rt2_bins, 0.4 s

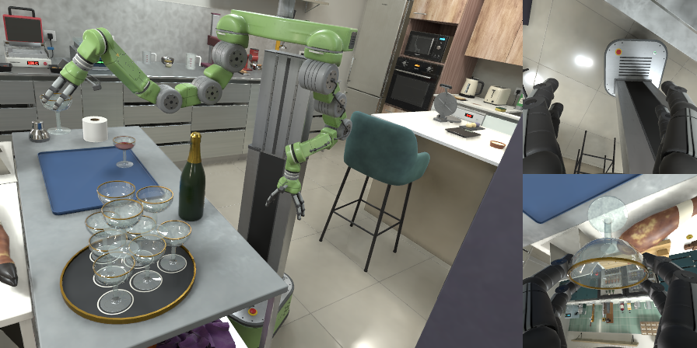R 633 -519 369, 38 -44 -81, 75 66 0, 81, tips 19 -51 147, 18 46 147, -18 47 147, -18 -49 147. L 133 186 5, 0 0 -100, 0 -100 0, 126, tips 18 74 147, 18 -74 147, -18 -74 147, -18 74 147. Base. Camera 1354 654 744, -82 -40 -42, -49 86 14

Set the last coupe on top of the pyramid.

0 154 200 140 129 128 149 121 128 128 128 128 128 128 128 128 128 128 128 128 128 128 128 128 128 128 0 128 128 128 128 128 128 128 128 128 128 128 128 128 128 128
